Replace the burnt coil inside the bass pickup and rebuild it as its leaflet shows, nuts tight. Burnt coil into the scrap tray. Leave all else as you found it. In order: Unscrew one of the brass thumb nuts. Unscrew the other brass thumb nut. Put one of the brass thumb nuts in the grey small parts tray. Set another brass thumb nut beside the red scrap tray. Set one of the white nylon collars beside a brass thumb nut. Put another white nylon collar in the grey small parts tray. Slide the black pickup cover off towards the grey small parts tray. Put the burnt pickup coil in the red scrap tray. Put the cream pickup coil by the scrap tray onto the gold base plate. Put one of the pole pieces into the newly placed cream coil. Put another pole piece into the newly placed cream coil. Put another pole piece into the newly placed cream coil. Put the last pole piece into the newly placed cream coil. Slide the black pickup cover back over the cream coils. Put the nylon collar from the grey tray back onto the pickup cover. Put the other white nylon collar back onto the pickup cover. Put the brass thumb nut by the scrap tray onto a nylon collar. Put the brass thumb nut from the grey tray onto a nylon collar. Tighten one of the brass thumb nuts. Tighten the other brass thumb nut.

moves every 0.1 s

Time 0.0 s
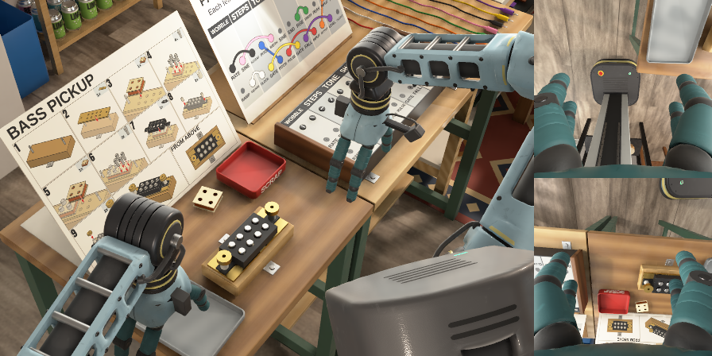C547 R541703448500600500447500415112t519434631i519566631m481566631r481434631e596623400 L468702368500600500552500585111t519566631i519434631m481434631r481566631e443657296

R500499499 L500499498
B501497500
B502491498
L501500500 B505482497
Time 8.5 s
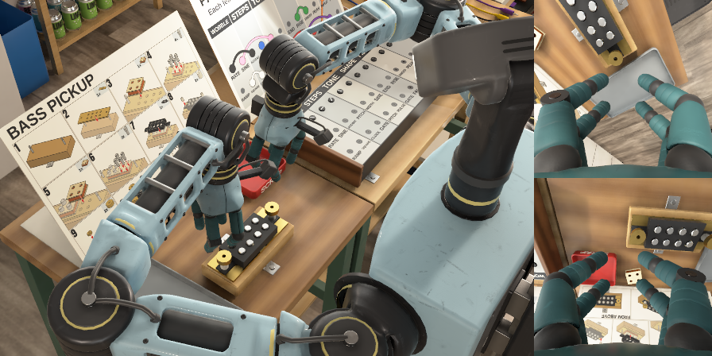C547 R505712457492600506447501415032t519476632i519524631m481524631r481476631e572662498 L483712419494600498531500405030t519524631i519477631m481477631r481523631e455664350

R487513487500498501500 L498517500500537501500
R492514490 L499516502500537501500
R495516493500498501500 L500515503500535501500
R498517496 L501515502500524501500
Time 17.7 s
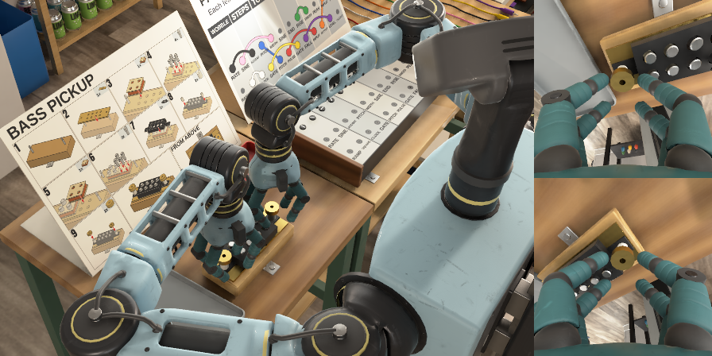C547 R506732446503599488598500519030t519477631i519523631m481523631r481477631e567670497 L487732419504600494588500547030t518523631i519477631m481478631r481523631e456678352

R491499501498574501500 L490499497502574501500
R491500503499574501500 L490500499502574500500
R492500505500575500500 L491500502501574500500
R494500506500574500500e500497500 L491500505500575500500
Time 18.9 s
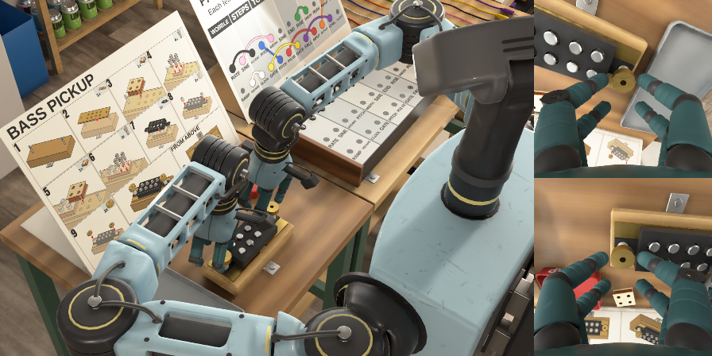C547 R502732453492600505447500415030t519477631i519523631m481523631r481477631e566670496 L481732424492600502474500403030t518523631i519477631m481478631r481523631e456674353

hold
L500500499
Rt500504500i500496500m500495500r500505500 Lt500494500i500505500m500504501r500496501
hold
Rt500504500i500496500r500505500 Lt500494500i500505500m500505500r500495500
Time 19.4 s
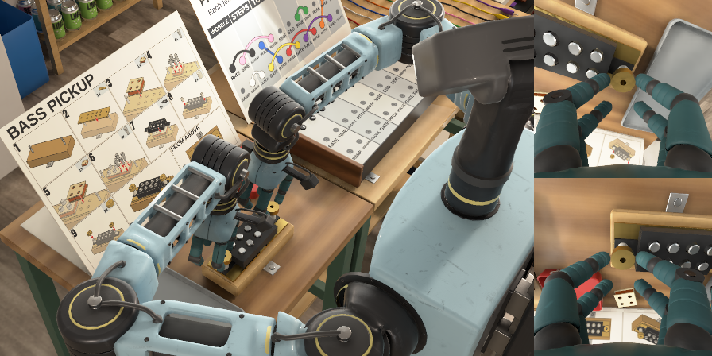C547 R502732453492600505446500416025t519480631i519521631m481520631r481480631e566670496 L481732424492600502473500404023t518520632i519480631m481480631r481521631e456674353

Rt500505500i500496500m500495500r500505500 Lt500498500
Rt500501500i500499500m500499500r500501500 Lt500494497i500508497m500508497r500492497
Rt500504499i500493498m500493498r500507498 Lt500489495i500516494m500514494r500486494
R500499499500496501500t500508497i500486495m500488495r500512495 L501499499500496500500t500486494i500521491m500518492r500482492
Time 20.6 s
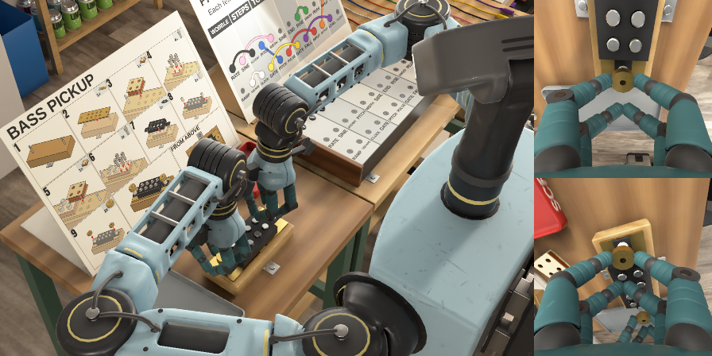C547 R502732447491599491570500428020t519482631i519518631m481506627r481494627e569670498 L483732419497600496588500452019t519517631i519482631m481494627r481506627e456677351

R510499495500426500500 L511499498499426500500
R510499497501426500500 L511498500498426500500
R511500499501426500500 L511498503498425499500
R511500501502425500500 L510499505498425499500
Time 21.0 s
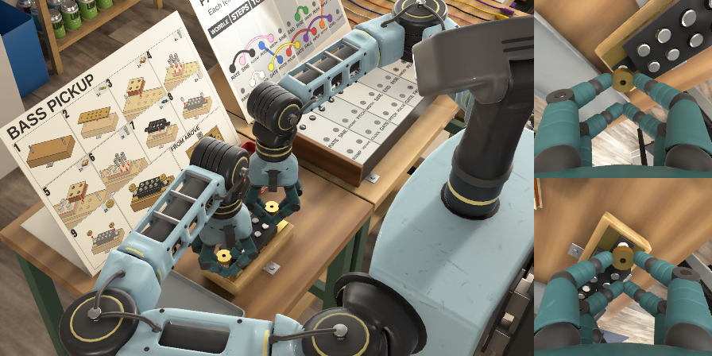C547 R506732446501599487600500509020t519482631i519518631m481506627r481494627e567670497 L487732419503600493592500538019t519517631i519482631m481494627r481506627e456678352

R510500503503425501500 L508499507498425498500
R509499505503425502500 L506498508498426497500
R508499507502426502500 L504498509499426497500
R506500508501426502500 L502498509500426497500
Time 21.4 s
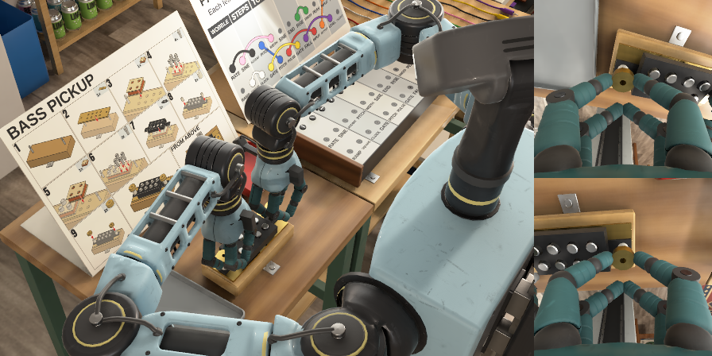C547 R509732448508600495555500583020t519482631i519518631m481506627r481494627e566670496 L489732422511599497529500596019t519517631i519482631m481494627r481506627e457681352

R504500509501426503500e501495501 L500499509500425498500
R502500510500426503500 L498499509501425498500e499501493
R499499510500425502500 L496499508501426499500e499501494
R497499509500425501500 L494499507501426499500
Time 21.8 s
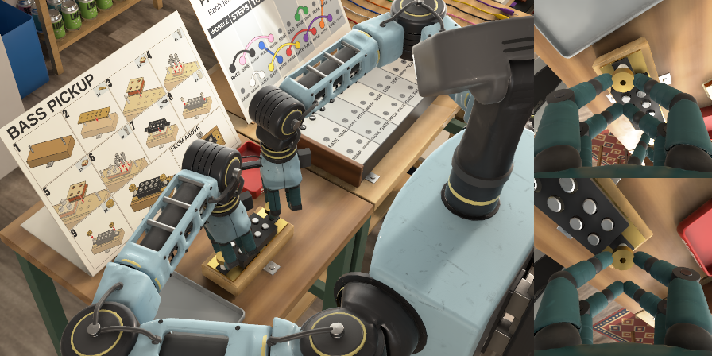C547 R509732452506600502470500595020t519482631i519518631m481506627r481494627e567668497 L489732426511599508443500582019t519517630i519482631m481494627r481506627e457682350

R495499508500425501500 L493499505500426500500
R493499507500426500500 L492499503500425500500
R491499505500426500500 L491499501499425500500
R490499502501426500500 L491499499498425500500
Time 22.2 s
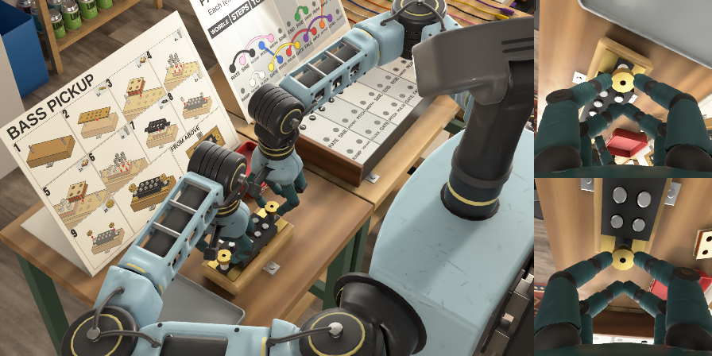C547 R507732454502600505407500537020t519482631i519518631m481506627r481494627e567668497 L485732427501599513400500507019t519517630i519482631m481494627r481506627e457684349

R490499500502425500500e497495499 L491499497498426499500
R491499498503430500500 L492499496498430499500
R494499498502450500500 L495499496499450499500
R497499498
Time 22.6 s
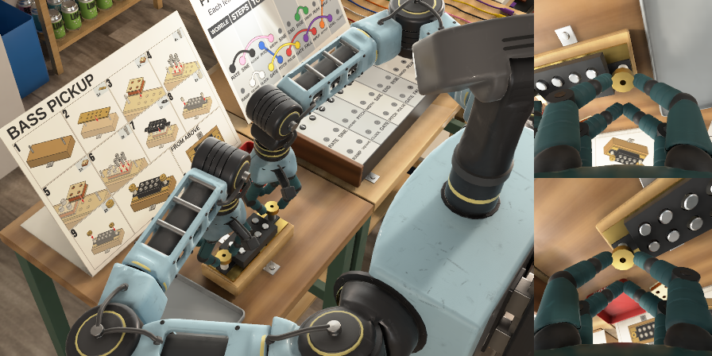C547 R503732454497600507409500458020t519482631i519518631m481506627r481494627e566667496 L482732426493599508426500433019t519517631i519482631m481494627r481506627e458685351

R499499499500491500500
Lt499491498i501514495m500501500r500499500
Lt499494499i501509497m500496502r500504502
Lt500493498i501511496m500499500r500502500
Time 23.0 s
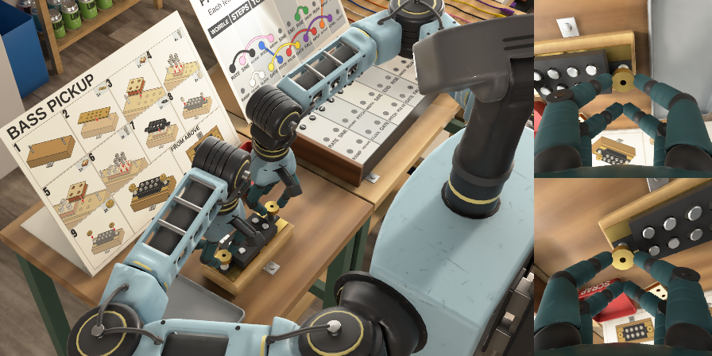C547 R503732454497600507413500451020t519482631i519518631m481506627r481494627e566667496 L482732426493599507431500428020t518518631i519482631m481493628r481507628e458685352

Lt500493498i501509497m500498501r500503501
Rt500510496i501485494m500494497r500506497 Lt500495498i501507498m500499500r500501500
Rt500503499i500495498m500498499r500502499 Lt500498499i500502499m500499500r500500501
R501499500500504500500t500499500i500501500m500501500r500499500 L501499500500504500500t500501500i500499500
R505499501499525500500t500497500i500503500m500503500r500497500 L504499501501524501500t500503500i500497500m500497500r500502500
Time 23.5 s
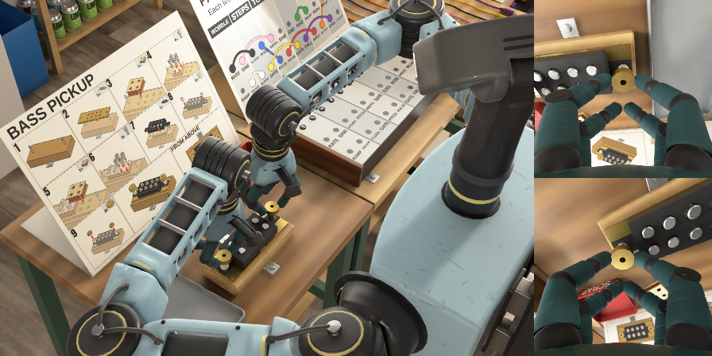C547 R503732454497600507411500454023t519481631i519519631m481507627r481493627e565667496 L482732426493599508429500430023t518520631i519480631m481491628r481509629e458685352

R508500501499548500500t500496500i500505500m500505500r500495500 L507499502501548501500t500505500i500495500m500495501r500505500
R511500500498565500500 L509499502502565501500t500505500i500494500m500490502r500510501
R511500499498572500500t500499500i500502500m500508502r500491502 L510499501502572501500t500503500i500498500m500490502r500510502
R511500497499574500500m500509503r500490503e502502502 L511499500502574500500t501500500m500491502r500509502
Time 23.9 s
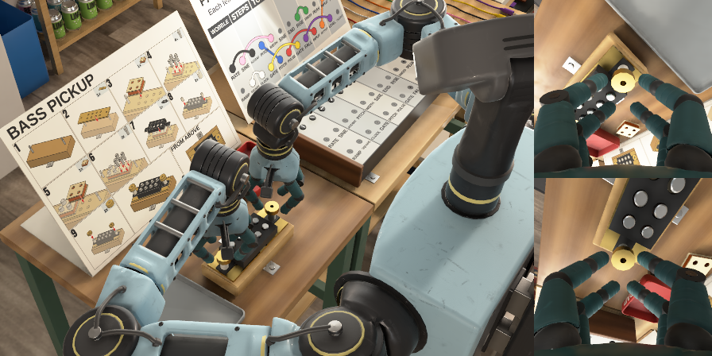C547 R507732455502600505404500527030t519477631i519523631m481514628r481487628e567668497 L485732427500599513400500497032t518524631i519476631m481482630r481518630e457684350

R510500495500574500500t499500500m500509503r500490503e501501501 L511499498502574500500t500499500
R509500492500574500500t500499500m500507502r500493502 L509500495501574500500m500496501r500504501
R507499491501574500500r500495501 L508500493501574500500
R505499490501575499500m500503501 L507500492500575501500
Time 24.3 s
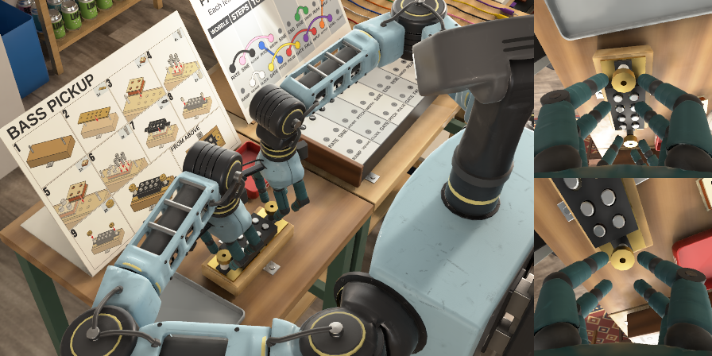C547 R509732452505600502460500592030t519477631i519523631m481521630r481478631e567669497 L488732426510599509435500576031t518523631i519476631m481478631r481522631e457683349

R503499489500575498500e495500498 L506500491499575501500
R500499489500575497500 L504500490499574502500
R498499489499574497500 L502499490500574502500
R496499490499574498500 L499499490501574503500
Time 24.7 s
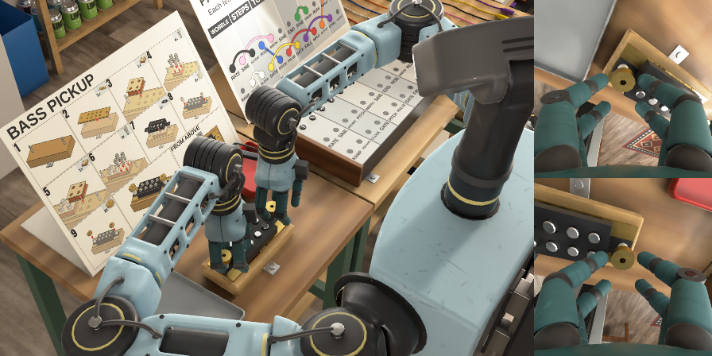C547 R509732448508600496547500588030t519477631i519523631m481522631r481477631e566669496 L489732422511599498518500598030t518523631i519476631m481477631r481523631e457681351

R494499492498574498500 L497500490501575503500
R493499494498574498500 L495500491502574503500
R491499496497574499500 L493500492502574502500
R491499498498574500500e507500503 L492500494502574502500
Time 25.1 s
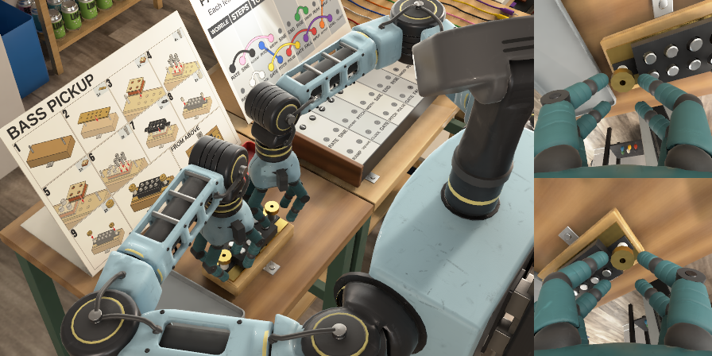C547 R506731446502599488598500519030t519477631i519523631m481523631r481477631e567671497 L487732419504600494588500548030t518523631i519477631m481477631r481523631e456679352

R491500499498575500500e507498503 L491500496502574501500
R491499502499575500500 L490499498502575501500
R492499504499574501500 L490499500501575500500
R493499506500574500500 L491500503501575500500
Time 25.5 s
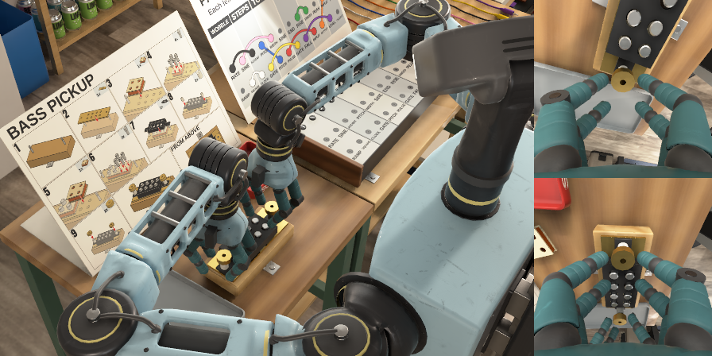C547 R503731447491599490577500436030t519477631i519523631m481523631r481477631e569670498 L483732419498600495592500461030t518523631i519477631m481477631r481523631e456677351

R494500507500574500500 L492500506500574500500
R496500508500574499500 L494499508500574501500e500492504
R498500508501574499500 L495499509499574502500e500491505
R501499509500575498500 L498499509499574502500e500493504
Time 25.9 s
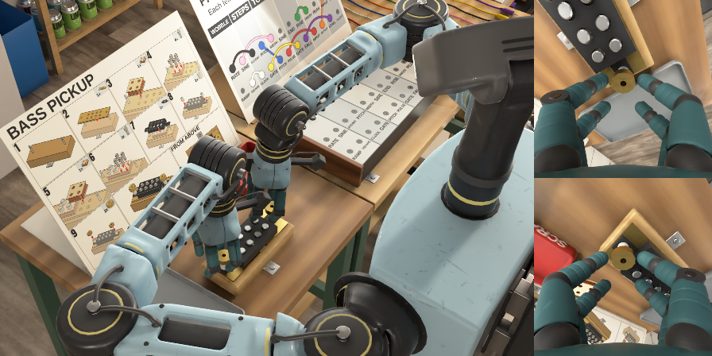C547 R501732450488599500499500400030t519477631i519523631m481523631r481477631e568670497 L481732422494600499528500404030t518523631i519477631m481477631r481523631e456675352

R502499509500571498500 L500499509500570502500e500494503
R502499506500550498500 L501499506500550502500
R502500503500526499500 L501499503
hold
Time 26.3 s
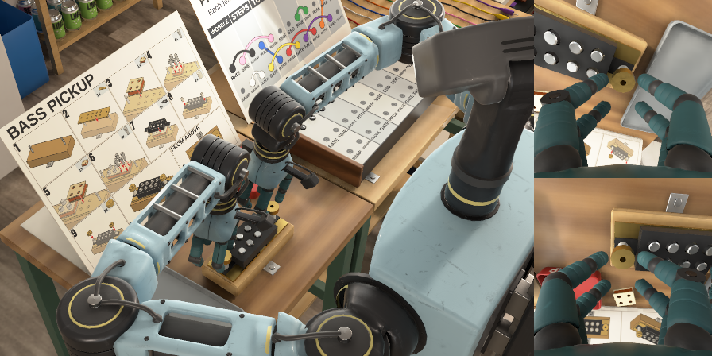C547 R502732453492600506447500415030t519477631i519523631m481523631r481477631e566670496 L481732424492600502474500403030t518523631i519477631m481477631r481523631e456673353

L501500500500502500500
hold
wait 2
Rt500504500i500495500m500495500r500504500 Lt500494500i500505500m500505500r500495500
hold
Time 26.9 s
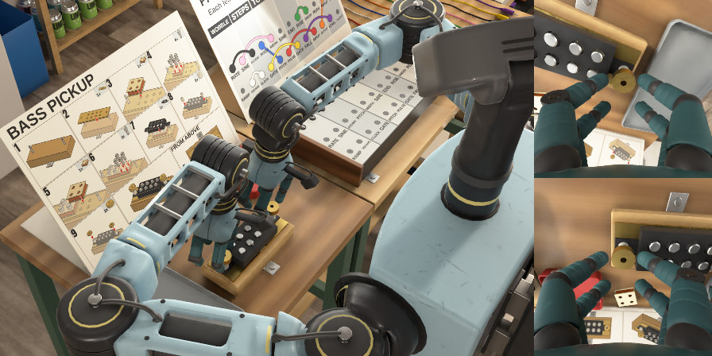C547 R502732453492600506446500416029t519477631i519522631m481522631r481478631e566670497 L481732424492600502473500404029t518522631i519477631m481478631r481522631e456673353

Rt500504500m500495500 Lt500494500i500505500
Rt500504500i500495500m500495500r500504500 Lt500500499i500505500m500505500r500495500
Rt500504500i500501500m500497500r500504500 Lt500496499i500505499m500504499r500496499
R500499499500496500500t499500500i500498500m500499500r500501500 L500499499500496500500t500491496i500512495m500511496r500490496
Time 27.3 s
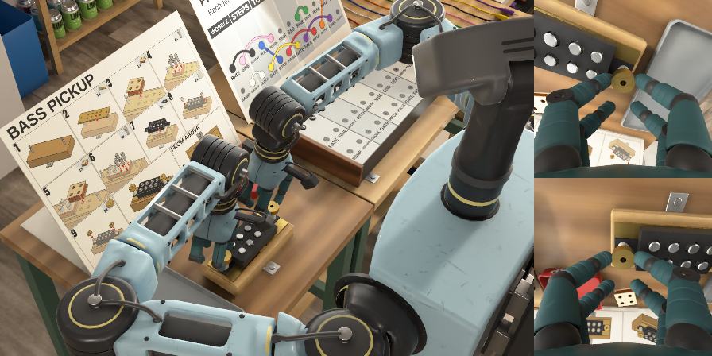C547 R502732453492600506446500416022t519482631i519519631m481516631r481483631e566670496 L481732424492600502473500404022t518520631i519481632m481484631r481516631e456673353

R499499496500475501500t500504498i500491497m500493497r500506498e502498501 L500499496500475499500t500487495i500517493m500514494r500486494
R498499492500452502500t500509496i500482493m500486494r500513495e502495501 L500499492500452498500t500490496i500513495m500509496r500491496
R500499490500435503500t500512495i500479491m500483492r500517493 L502499490500435498500t500494498i500507497m500499500r500501500
R502499490500428503500i500481492r500512494 L504499489501428498500t500493498i500510497m500498501r500502501
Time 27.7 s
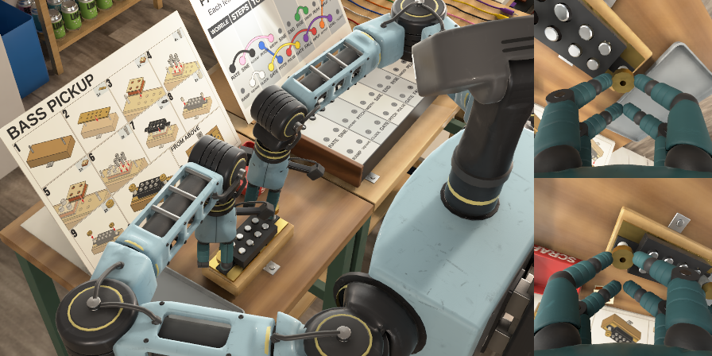C547 R501732451489599501488500401019t519482630i519517631m481506627r481492627e567669497 L481732422494600499518500402020t518518631i519482631m481493627r481507627e456674352

R504499490500426502500t500513495i500480492r500508496 L506499490501426499500t500492498i500512496m500501500r500499500
R505499490500425501500t500512496m500492497 L507499491500425499500t500490497i500515495m500503499r500496499
R507499492500425501500r500507497 L509499493500425500500t500489497i500517494m500505498r500495498
R509499493500426501500 L511499495499425500500t500488496i500519493m500506497r500494497
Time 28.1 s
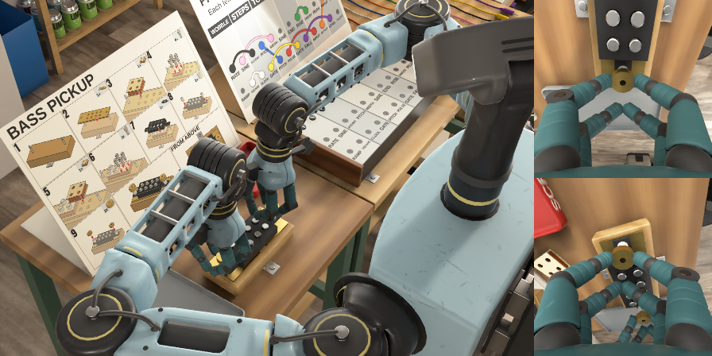C547 R502731447491599491570500429019t519483630i519517631m481505627r481493627e569670498 L483732419497600495588500452020t518518631i519482631m481493627r481507627e456676351

R510499495500426500500 L511499498499426500500t500487495i500519492m500507497r500494497
R510499497501426500500e494498498 L511499500498426500500m500506497
R511499499502425500500 L511499502498426499500
R511500501502425500500 L510499504498425499500
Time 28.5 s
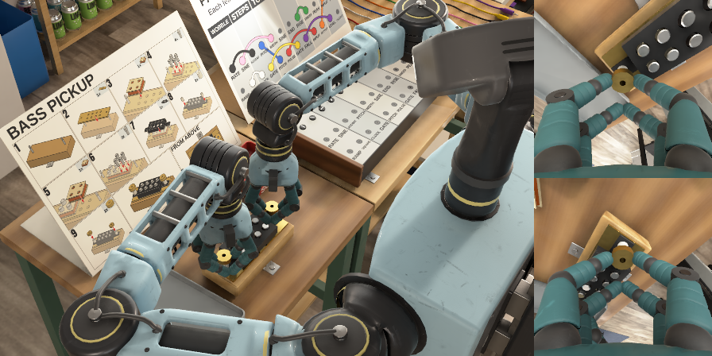C547 R506731446501599487600500509019t519483630i519517631m481504627r481493627e567670497 L487732419503600493593500538019t518517631i519482631m481494627r481506627e456679352

R510500503503425501500 L508498506498425498500e501504501
R509500505503426502500 L507498508498425497500e501503500
R508499507502426502500 L505498509499426497500
R506500509502426502500 L502499509500426497500
